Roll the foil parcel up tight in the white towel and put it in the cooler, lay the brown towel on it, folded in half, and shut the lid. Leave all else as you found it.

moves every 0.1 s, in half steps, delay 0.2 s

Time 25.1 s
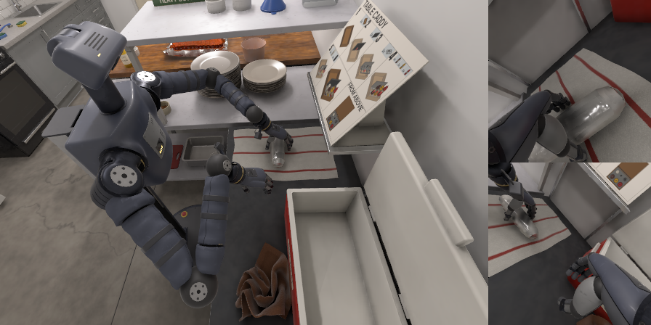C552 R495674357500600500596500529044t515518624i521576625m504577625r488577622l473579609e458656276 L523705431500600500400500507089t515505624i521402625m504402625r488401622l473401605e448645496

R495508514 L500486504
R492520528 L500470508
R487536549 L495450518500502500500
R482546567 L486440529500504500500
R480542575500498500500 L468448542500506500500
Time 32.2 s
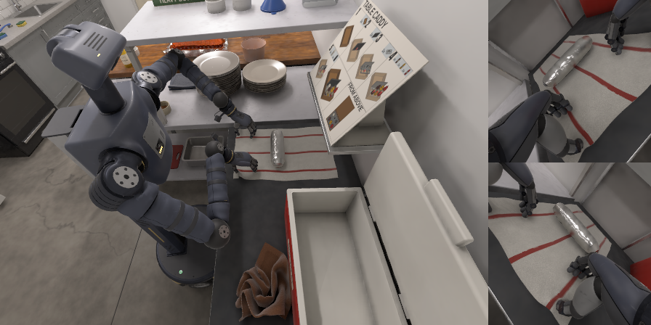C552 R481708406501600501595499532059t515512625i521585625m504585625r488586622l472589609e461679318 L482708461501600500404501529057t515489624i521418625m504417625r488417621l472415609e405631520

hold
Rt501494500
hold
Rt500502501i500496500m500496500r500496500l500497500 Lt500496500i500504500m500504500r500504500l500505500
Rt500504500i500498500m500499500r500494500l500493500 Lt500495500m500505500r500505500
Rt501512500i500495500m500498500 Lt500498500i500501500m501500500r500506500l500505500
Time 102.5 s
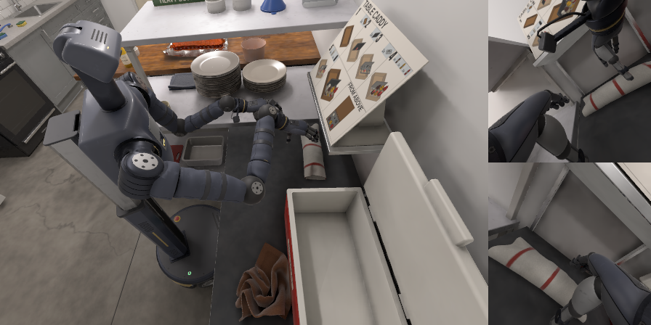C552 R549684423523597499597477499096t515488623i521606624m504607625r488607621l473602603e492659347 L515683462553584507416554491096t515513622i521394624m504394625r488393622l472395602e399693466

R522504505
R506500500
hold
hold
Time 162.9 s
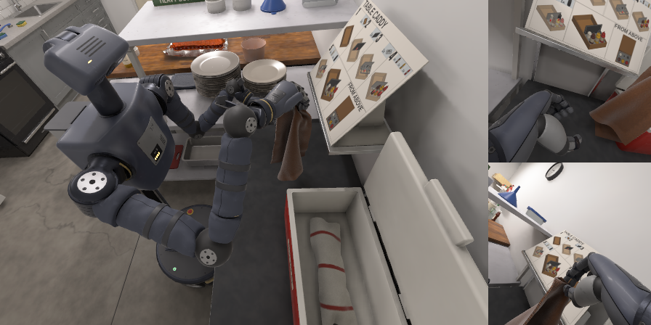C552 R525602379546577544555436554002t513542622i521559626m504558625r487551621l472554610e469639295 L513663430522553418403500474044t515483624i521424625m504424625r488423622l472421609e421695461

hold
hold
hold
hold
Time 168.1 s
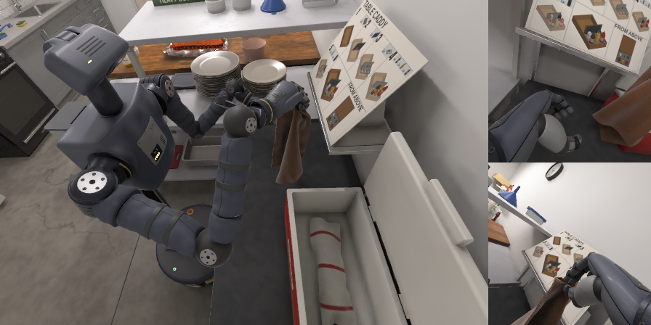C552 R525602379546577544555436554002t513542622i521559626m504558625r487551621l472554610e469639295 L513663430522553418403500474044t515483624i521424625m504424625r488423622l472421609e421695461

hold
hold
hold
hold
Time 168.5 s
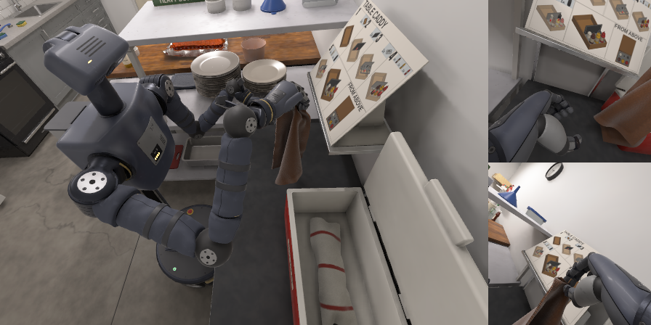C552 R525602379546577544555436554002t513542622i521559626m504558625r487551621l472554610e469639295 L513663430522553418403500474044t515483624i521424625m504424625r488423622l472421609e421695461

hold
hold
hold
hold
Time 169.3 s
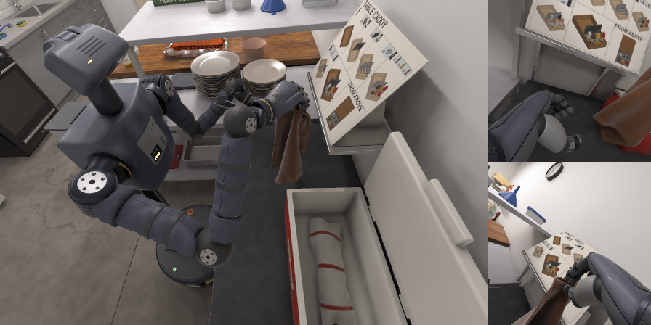C552 R525602379546577544555436554002t513542622i521559626m504558625r487551621l472554610e469639295 L513663430522553418403500474044t515483624i521424625m504424625r488423622l472421609e421695461

hold
hold
hold
hold
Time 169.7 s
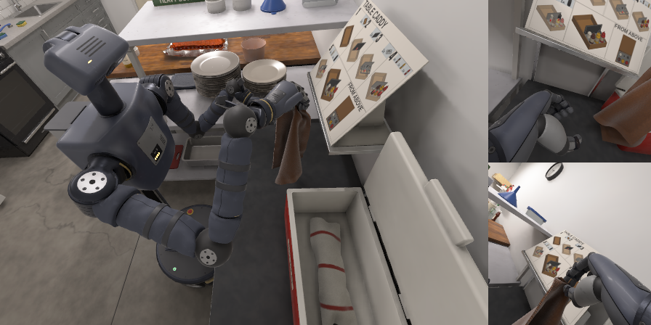C552 R525602379546577544555436554002t513542622i521559626m504558625r487551621l472554610e469639295 L513663430522553418403500474044t515483624i521424625m504424625r488423622l472421609e421695461

hold
hold
hold
hold
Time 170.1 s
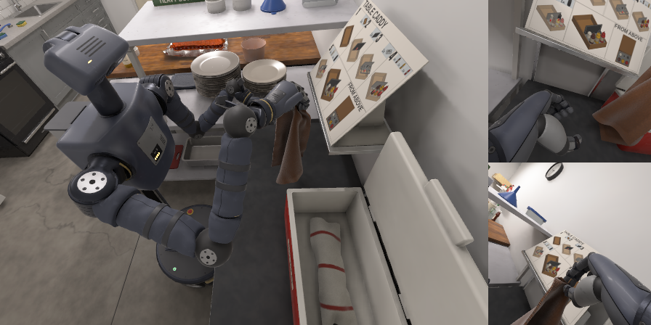C552 R525602379546577544555436554002t513542622i521559626m504558625r487551621l472554610e469639295 L513663430522553418403500474044t515483624i521424625m504424625r488423622l472421609e421695461

hold
hold
hold
hold
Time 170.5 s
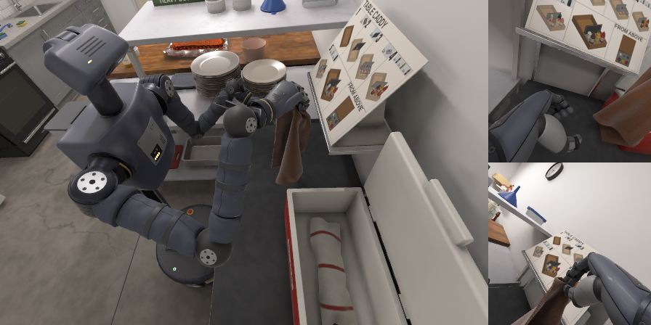C552 R525602379546577544555436554002t513542622i521559626m504558625r487551621l472554610e469639295 L513663430522553418403500474044t515483624i521424625m504424625r488423622l472421609e421695461

hold
hold
R500500500502506500500 L498502496500498500500
R502500502502512498500 L498502492500494500500
R502500504500520498500 L499504484500490502500
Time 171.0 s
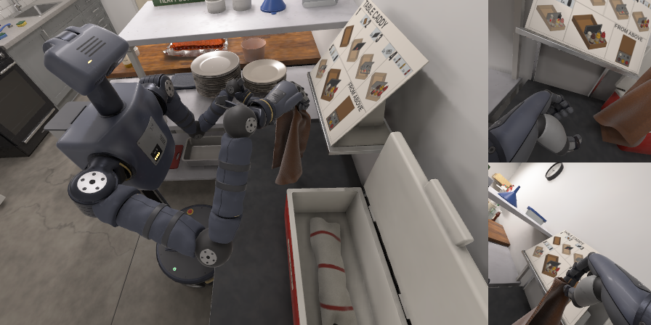C552 R525602379546577544555436554002t513542622i521559626m504558625r487551621l472554610e469639295 L513663430522553418403500474044t515483624i521424625m504424625r488423622l472421609e421695461

R504500504500528498500 L497506480500488502500
R506498506500532498500 L497506476500486500500
R506498508500534496500t504516494 L497506474500484500500t500501500i500499500m500499500e483508477
R506498508500536496500m500493497e513480523 L497506474500484500500e483506485
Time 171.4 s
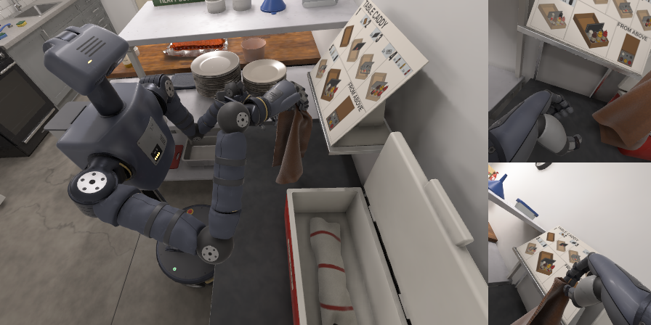C552 R526602380553576538561435545002t513542622i521559626m504558625r487551621l472554610e470639297 L513664427527553420405500468044t515483624i521424625m504424625r488423622l472421609e419696457

R506500508502536496500e513468517 L497506476500484500500r500499500l500499500e483506485
R506500506502536496500i499486495e515470523 L497506474500484500500e485506483
R508500506500534498500l500499500 L497506474500484500500e487506481
R508500506500534498500m501492497 L497506474500484500500e487506477
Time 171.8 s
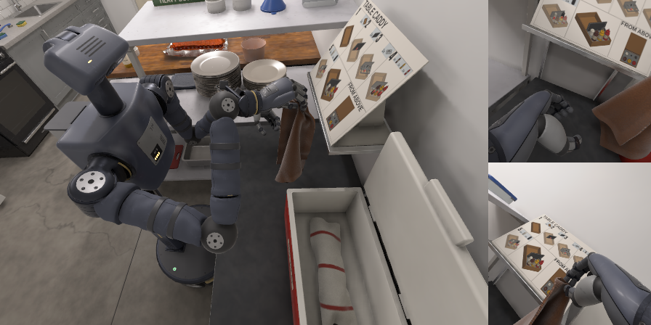C552 R528602381563574523569433527002t512542623i521559626m504558626r487551621l472554610e473635302 L513665421537553424410500456046t515484624i521423625m504423625r488422622l472421609e416697453

R508500508500536498500 L497506474500484500500t500501500m500499500e489504475
R508500508500536496500 L497506474500484500500e489504475
R508500508500534496500i499486495 L497506474500484500500i500499500l500499500e491504473
R508500506500532498500 L497506474500486500500e491504473
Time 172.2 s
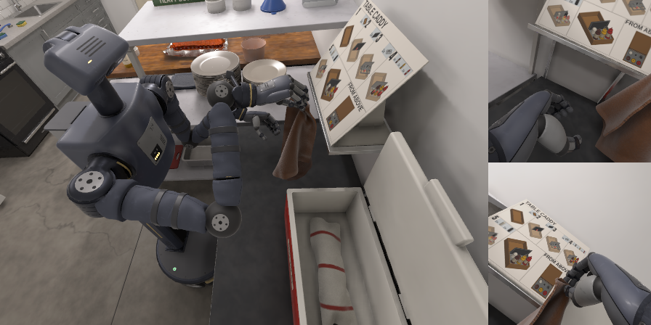C552 R530602382568573506573432507002t512541623i521558626m504558626r487551621l472553610e476631311 L513667416546553429416500446046t515484624i521423625m504422625r488422622l472420609e413699448

R508500506500530498500r500499500 L497504476500488500500e493502478
R506498506500524498500t506517493 L497502482500490500500e497500488
R502500504500516498500e503480516 L499502490500492500500e500500498
R500500500500508498500 Le502500502
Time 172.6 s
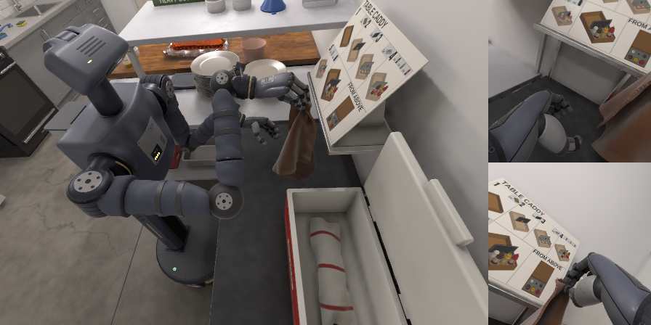C552 R532602383569571489570430489002t511541623i521557626m504558626r487551621l472553610e477626321 L513668411554553434423500437048t515484624i521422625m504422625r488422622l472419609e412699442

L500500498
hold
hold
hold
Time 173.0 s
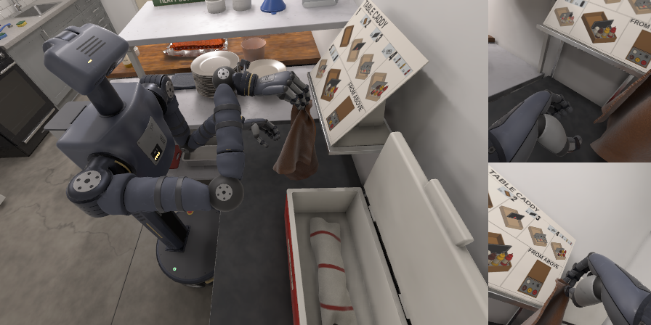C552 R532602383569570484569429484001t511541623i521557626m504558626r487550621l472553610e478624323 L513668409556553436425500434048t515484624i521422625m504422625r488422622l472419609e412699442

hold
hold
hold
R500498500
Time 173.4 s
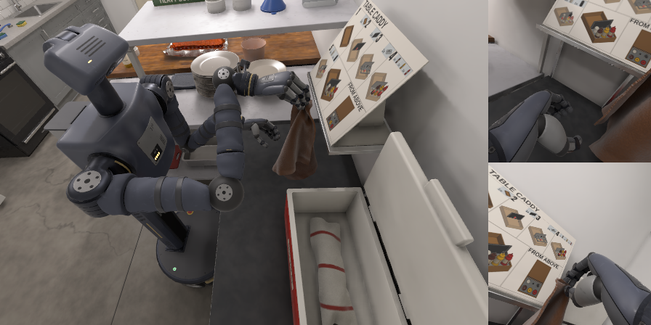C552 R532602383569571484569429484001t511541623i521557626m504558626r487550621l472553610e478624323 L513668409556553436425500434048t515484624i521422625m504422625r488422622l472419609e412699442

hold
hold
hold
hold
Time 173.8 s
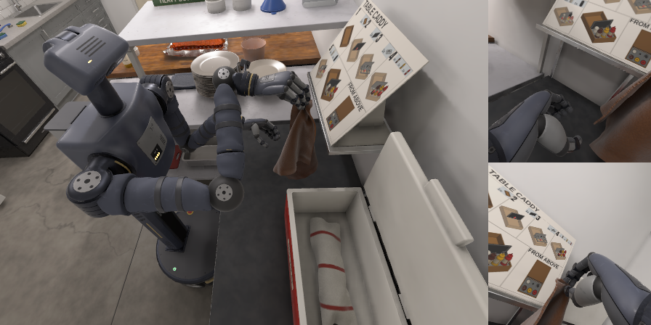C552 R532602383569571484569429484001t511541623i521557626m504558626r487550621l472553610e478624323 L513668409556553436425500434048t515484624i521422625m504422625r488422622l472419609e412699442

hold
hold
hold
hold
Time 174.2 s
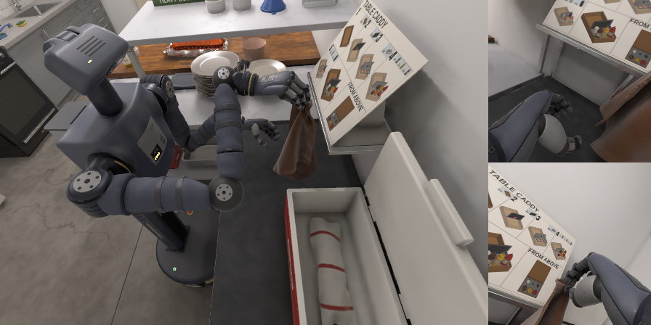C552 R532602383569571484569429484001t511541623i521557626m504558626r487550621l472553610e478624323 L513668409556553436425500434048t515484624i521422625m504422625r488422622l472419609e412699442

hold
hold
hold
hold
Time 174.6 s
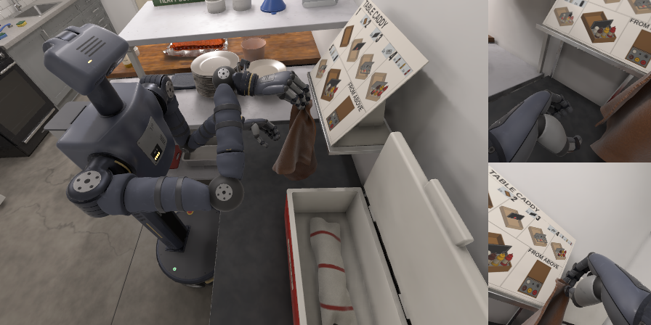C552 R532602383569571484569429484001t511541623i521557626m504558626r487550621l472553610e478624323 L513668409556553436425500434048t515484624i521422625m504422625r488422622l472419609e412699442

hold
hold
hold
hold
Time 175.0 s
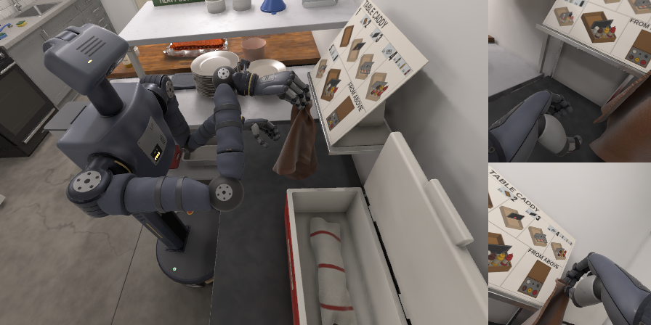C552 R532602383569571484569429484001t511541623i521557626m504558626r487550621l472553610e478624323 L513668409556553436425500434048t515484624i521422625m504422625r488422622l472419609e412699442

hold
hold
L511498489500496500500t500498500i500501500r500501500l500501500e516498501
L523498475500490500500t501493500i500503500m500502500r500504500l500504500e536496500
L542498460500486500500t500498500i500501500m500501500e557494491
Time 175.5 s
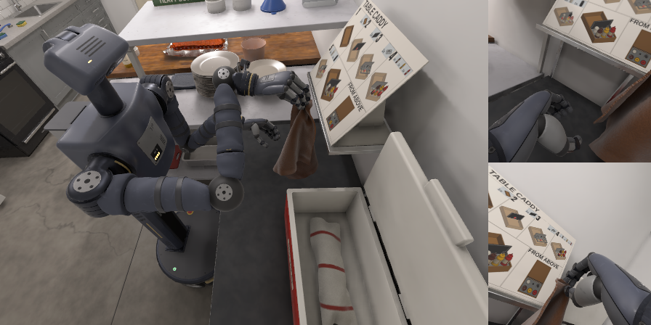C552 R532602383569571484569429484001t511541623i521557626m504558626r487550621l472553610e478624323 L513668409556553436425500434048t515484624i521422625m504422625r488422622l472419609e412699442

L553498449500484500500t501492499i500504500m500503500l500504500e571490484
L551496449500486500500t500499500m500503500e574484494
L545496456500492500500t500496500i500502500m500501500r500501500e570480508
L538498466t500491499i500505500m500502500e559480513
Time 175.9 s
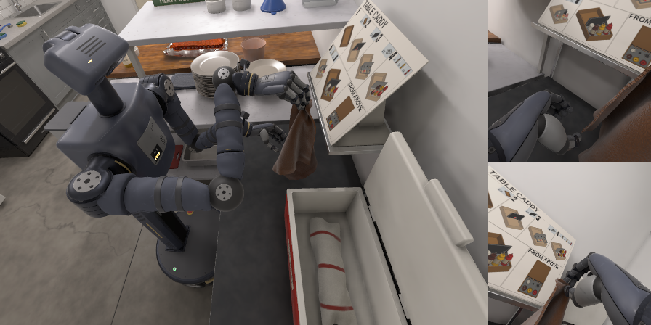C552 R532602383569571484569429484001t511541623i521557626m504558626r487550621l472553610e478624323 L523668400562553443432500426039t515479624i521425625m504424625r488425622l472424609e423698441

R498500502 L532500474t500501500i500501500r500503500l501503500e549482513
L521500481500500500500t500497500i500503500m500502500r500506500l501506500e535486512
L513500487t499504501m500503500r500502500l500502500e524490509
Lt500497500i500502500m500501500r500504500l500503500e512494505
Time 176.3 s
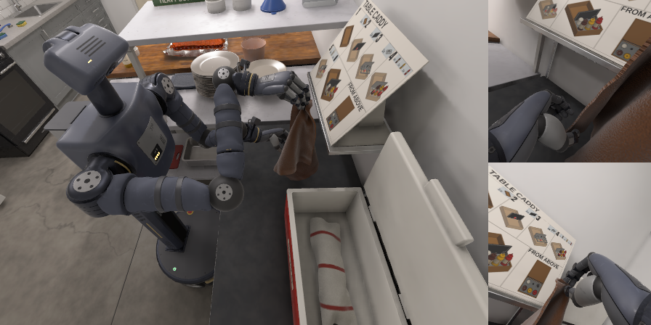C552 R532602383569571484569429484001t511541623i521557626m504558626r487550621l472553610e478624323 L532668393564553444434500425032t515474624i521429625m504426625r488427622l472426609e436694443

Lt500502500i500500501m500502500r499499500l500498500
Li500499500
Lt500497500i500504500m500504500r500504500l500504500
L500500500i500507499m500504500l500504500
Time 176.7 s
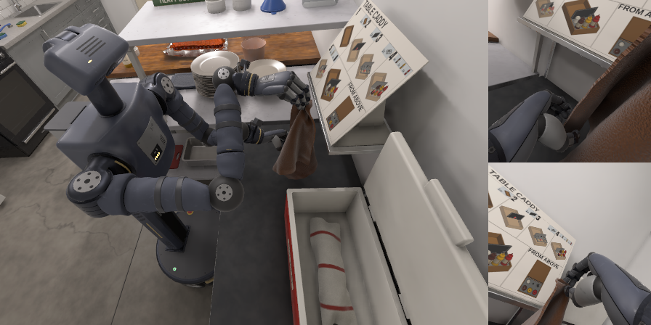C552 R532602383569571484569429484001t511541623i521557626m504558626r487550621l472553610e478624323 L533668392564553444434500425031t515475624i521430626m504428625r488431622l472428609e439692444

Li500506500m500504500r500505500l500505500
Lt500496500i500505500m500505500r500505500l500505500
Li500504500r500505500l500505500
Lt500497500i500505500m500505500r500505500l500506500
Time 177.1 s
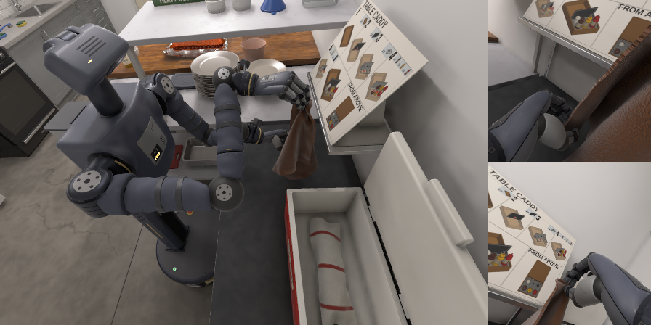C552 R532602383569571484569429484001t511541623i521557626m504558626r487550621l472553610e478624323 L533668392564553444434500425023t515472624i521435625m504433625r488435622l472432609e439692444

Lt500497500i500505500m500505500r500506500l500506500
Lt500497500i500505500m500505500r500505500l500506500
Lt499496500i500505500m500505500r500506500l500506500
Lt499496500i500505500m500505500r500506500l500506500
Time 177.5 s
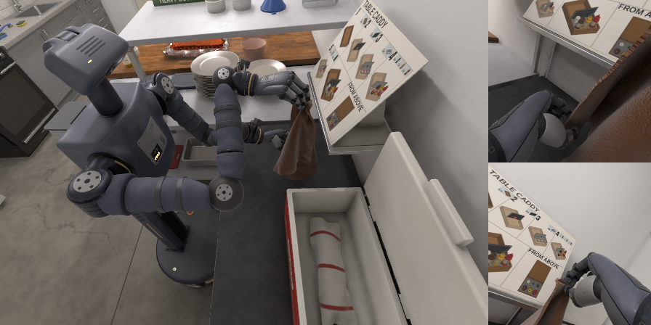C552 R532602383569571484569429484001t511541623i521557626m504558626r487550621l472553610e478624323 L533668392564553444434500425013t516468624i521441626m504439625r487442622l472439610e439692444

Lt500496500i500505500m500505500r500506500l500506500
Lt500496500i500506500m500505500r500506500l501506500
Lt500496500i500506499m500505500r500505500l501505500
Lt500495500i500506498m500505500
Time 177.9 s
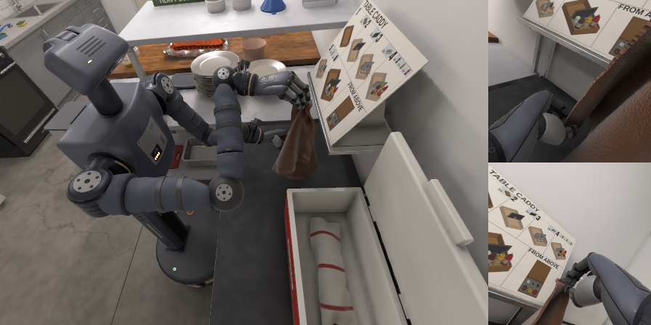C552 R532602383569571484569429484001t511541623i521557626m504558626r487550621l472553610e478624323 L533668392564553444434500425004t515464624i521447626m504445625r487449622l472447610e439692444

Lt500493500m500505500
Lt500497499m500506499
Lt501488496i499506498m500503498
Lt502479493i499511496m501505497
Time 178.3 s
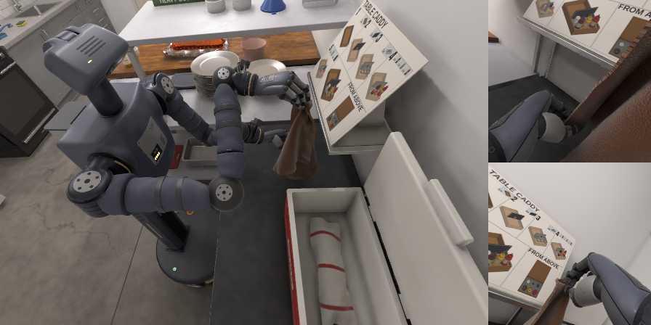C552 R532602383569571484569429484002t511541623i521557626m504558626r487550621l472553610e478624323 L533668392564553444434500425000t515464626i522449626m504449626r487453622l473451610e439692444

Lt503472489i498514494m501506496
hold
Li498514494
hold
hold
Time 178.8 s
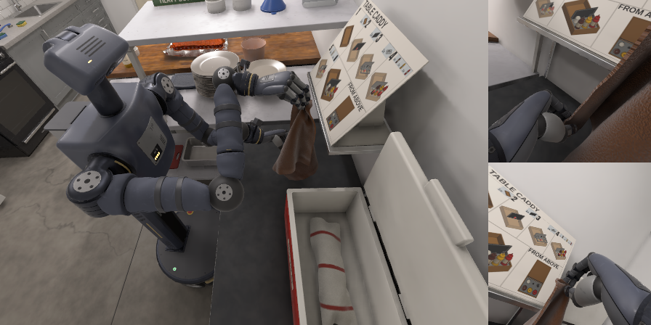C552 R532602383569571484569429484002t511541623i521557626m504558626r487550621l472553610e478624323 L533668392564553444434500425000t514462625i519449626m504450625r487453622l473451610e439692444

hold
hold
hold
hold
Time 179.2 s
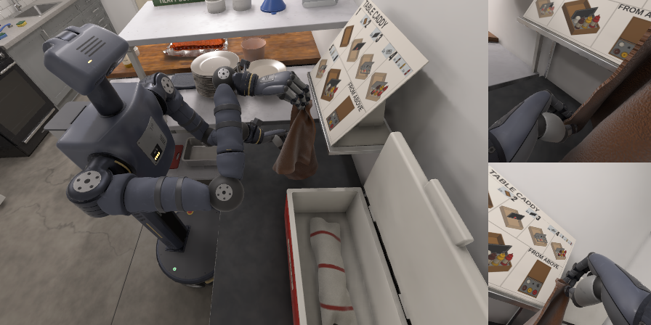C552 R532602383569571484569429484002t511541623i521557626m504558626r487550621l472553610e478624323 L533668392564553444434500425000t515462625i522449626m504450625r487453622l473451610e439692444

hold
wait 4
R498504500500498500500 L500496506504502498500
R498510498500496502500 L499490516510506497500
R498516498500492502500 L498480528516510493500
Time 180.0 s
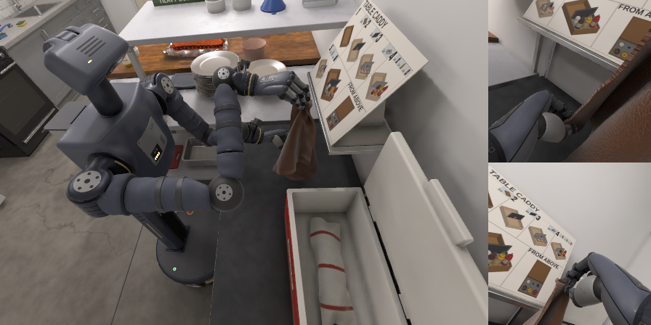C552 R532602383569571485569429484002t511541623i521557626m504558626r487550621l472553610e478624323 L533668392564553444434500425000t515462625i522449626m504450625r487453622l473451610e439692444

R498522498500488502500 L498474536521514491500
R496526496500488502500 L500472542525518491500
R496528496500486502500 L500470544527518489500
R496528496500486502500 L498470544529518490500e512468577
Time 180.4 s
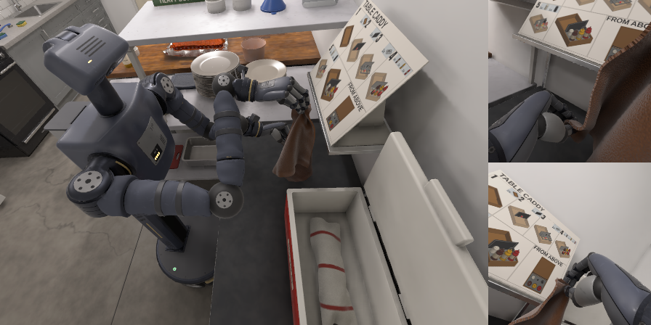C552 R532606382569572489571430489002t511541623i521557626m504558626r487550621l472553610e477627320 L532663399562558446428513432000t515462625i522449626m504450625r487453622l473451610e441691452

R496528496502486502500l500499500 L498470544529518490500e510464579
R496526498502486502500m500492497 L498470544527518489500e506462576
R496528498500486502500 L500470544527518489500
R496526496500486502500 L499468546527518489500
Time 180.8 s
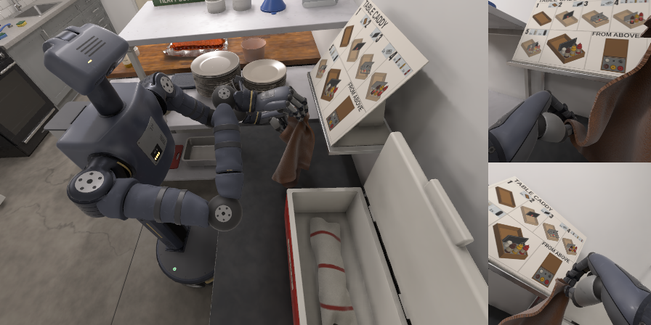C552 R531612382569573497573431496002t512541623i521557626m504558626r487550621l472552610e476633314 L532657409559564451421532447000t515462625i522449626m504450625r487453622l473451610e443684468

R496528496500486502500e490514471 L498470544527518489500
R496528496500486502500t505518493 L498472544529518490500
R496528496500486502500 L498470544529518490500
R496528496500486504500i499486495 L498470544527518489500
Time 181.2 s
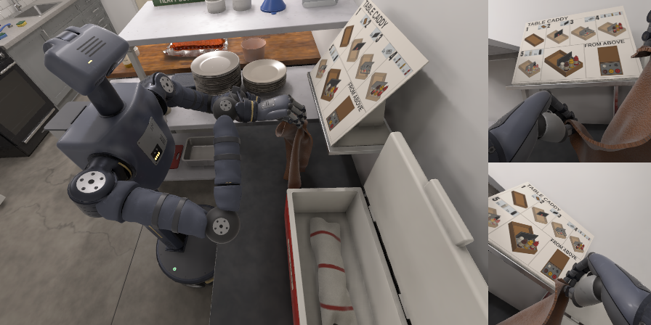C552 R530618382568574504573432504002t512541623i521558626m504558626r487550621l472552610e474638308 L531651419558570457418547466000t515462625i522449626m504450625r487453622l473451610e442674484

R496528496500486504500 L498470544527520489500
R498528496500486502500t505518493 L498472544527518489500
R498526496500486502500i500485494m500492496r500499500 L498472544527518489500
R496526496500486502500 L498472544527518489500
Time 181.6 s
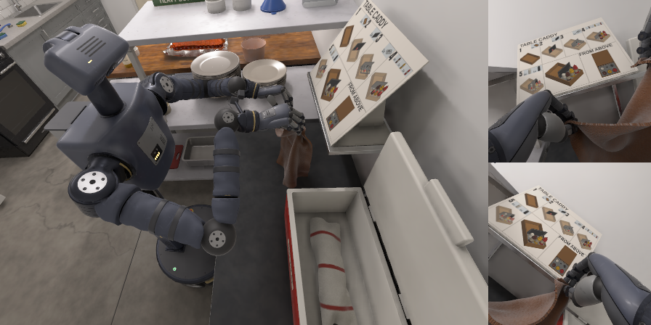C552 R530625381565575511574434512002t512541623i520558626m504557626r487550621l472552610e471642302 L531645429558574465419558490000t515462625i522449626m504450625r487453622l473451610e438661499

R496528496500486502500 L498470544527518489500
R498528496500486502500 L498472542527518489500
R498524496500488502500m501494498 L498474538525516491500
R496518498500490502500 L498480528518512493500
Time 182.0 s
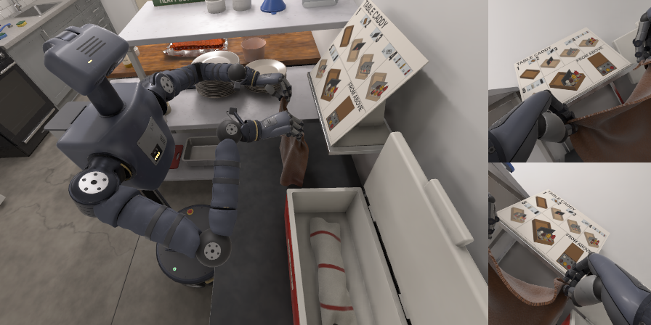C552 R529631381562576517573435520000t514541623i522558626m503555625r487549621l472552610e468646297 L530638439559576472424564513000t515462625i522449626m504450625r487453622l473451610e431644510

R498512498 L499486518510508495500
R500506498502498500500t503519492l500499500 L499494510
L500498504502500500500
hold
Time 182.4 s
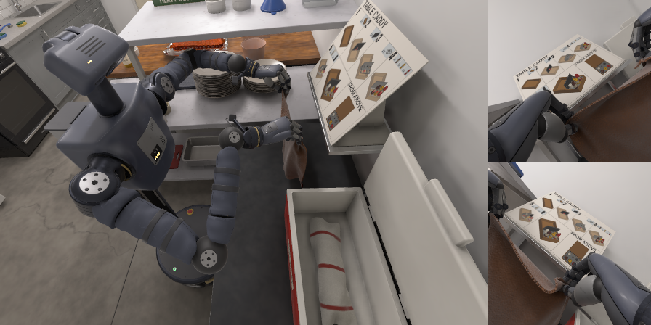C552 R529635380561577521573436525000t514541623i523558626m504554625r488549621l472552610e465649293 L529635444560576477429565527000t515462625i522449626m504450625r487453622l473451610e425630516

hold
hold
L500500500
hold
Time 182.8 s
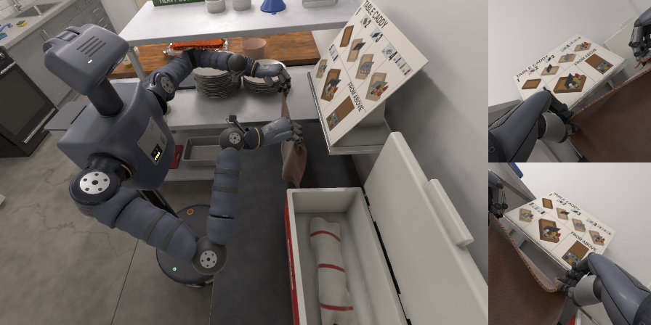C552 R529635380561577521573436524000t514541623i523558626m504554625r488549621l472551610e465649293 L529635445560576477429564527000t515462625i522449626m504450625r487453622l473451610e425629516

hold
hold
hold
hold
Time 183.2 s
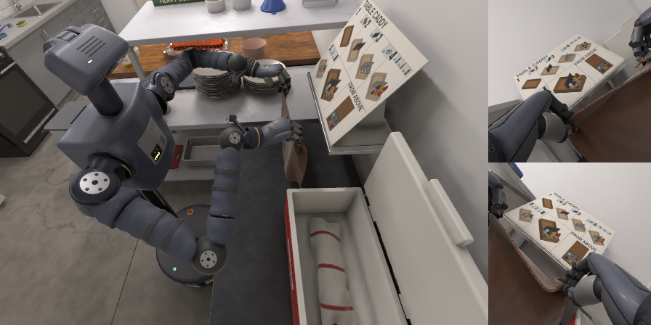C552 R529635380561577521573436524000t514541623i523558626m504554625r488549621l472551610e465649293 L530635445560576477428564527000t515462625i522449626m504450625r487453622l473451610e425629516

hold
hold
hold
hold
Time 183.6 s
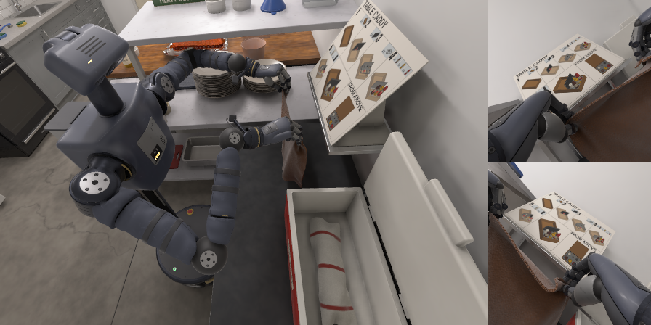C552 R529635380561577521573436524000t514541623i523558626m504554625r488549621l472551610e465649293 L530635445560576477428564527000t515462625i522449626m504450625r487453622l473451610e425629516

hold
hold
hold
hold
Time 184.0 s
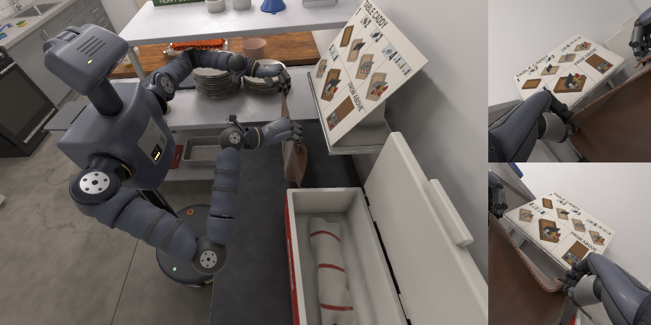C552 R529635380561577521573436524000t514541623i523558626m504554625r488549621l472551610e465649293 L530635445560576477428564527000t515462625i522449626m504450625r487453622l473451610e425629516

hold
hold
hold
hold
